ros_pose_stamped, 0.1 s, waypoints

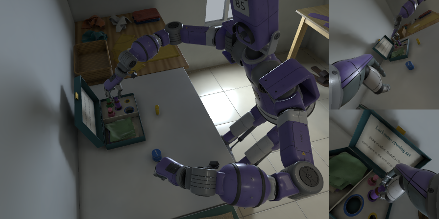R 674 -266 96, 0 0 -100, 99 13 0, 10, tips 15 32 124, 24 60 126, 6 53 125, -10 43 56. L 555 289 188, 15 -21 -97, -55 79 -26, 13, tips 15 -27 124, 15 -67 126, 6 -44 74, -10 -40 66. Base. Camera 640 713 971, -15 -68 -72, -96 27 -5
right_pose: {position: {x: 0.6744, y: -0.2662, z: 0.0963}, orientation: {x: -0.659, y: -0.753, z: 0.001, w: 0.001}}
right_gripper: {position: 0.0095}
right_thumb: {thumb_x: 0.0152, thumb_y: 0.0316, thumb_z: 0.1240}
right_index: {index_x: 0.0243, index_y: 0.0596, index_z: 0.1257}
right_middle: {middle_x: 0.0057, middle_y: 0.0527, middle_z: 0.1252}
right_ring: {ring_x: -0.0101, ring_y: 0.0429, ring_z: 0.0558}
left_pose: {position: {x: 0.5547, y: 0.2891, z: 0.1885}, orientation: {x: -0.297, y: 0.946, z: -0.125, w: 0.039}}
left_gripper: {position: 0.0134}
left_thumb: {thumb_x: 0.0149, thumb_y: -0.0267, thumb_z: 0.1245}
left_index: {index_x: 0.0154, index_y: -0.0667, index_z: 0.1257}
left_middle: {middle_x: 0.0064, middle_y: -0.0436, middle_z: 0.0743}
left_ring: {ring_x: -0.0098, ring_y: -0.0404, ring_z: 0.0661}
base: {forward: 0.0000, left: 0.0000, turn_left: 0.000}

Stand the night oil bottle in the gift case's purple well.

right_pose: {position: {x: 0.6756, y: -0.2658, z: 0.0918}, orientation: {x: -0.659, y: -0.752, z: 0.000, w: 0.001}}
right_gripper: {position: 0.0000}
right_thumb: {thumb_x: 0.0170, thumb_y: 0.0414, thumb_z: 0.1212}
right_index: {index_x: 0.0229, index_y: 0.0530, index_z: 0.1239}
right_middle: {middle_x: 0.0057, middle_y: 0.0513, middle_z: 0.1247}
right_ring: {ring_x: -0.0101, ring_y: 0.0425, ring_z: 0.0561}
left_pose: {position: {x: 0.5546, y: 0.2891, z: 0.1885}, orientation: {x: -0.295, y: 0.947, z: -0.123, w: 0.038}}
left_gripper: {position: 0.0136}
left_thumb: {thumb_x: 0.0151, thumb_y: -0.0265, thumb_z: 0.1238}
left_index: {index_x: 0.0146, index_y: -0.0684, index_z: 0.1252}
left_middle: {middle_x: 0.0063, middle_y: -0.0435, middle_z: 0.0735}
left_ring: {ring_x: -0.0098, ring_y: -0.0396, ring_z: 0.0657}
base: {forward: -0.0002, left: 0.0003, turn_left: 0.000}
